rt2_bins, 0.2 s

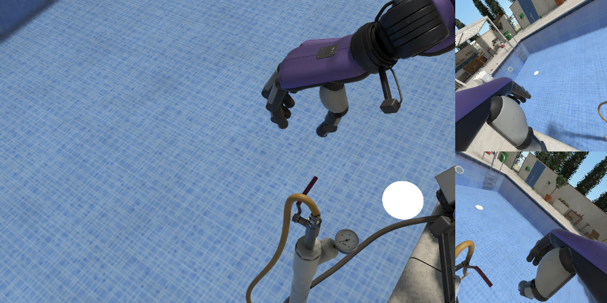R 784 -243 596, 8 -6 -99, 84 -53 10, 64, tips 26 34 218, 37 123 220, 7 126 219, -22 126 213, -48 126 191. L 872 272 603, 1 0 -100, -100 0 -1, 168, tips 26 19 216, 37 -182 218, 7 -183 219, -22 -184 213, -49 -181 180. Camera 959 373 1370, 0 -60 -80, -98 16 -13

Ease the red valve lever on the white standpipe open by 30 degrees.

0 129 161 121 127 124 109 189 128 133 128 128 121 128 128 121 128 128 121 128 128 121 128 128 128 128 128 128 128 0 128 128 128 128 128 128 128 128 128 128 128 128 128 128 128
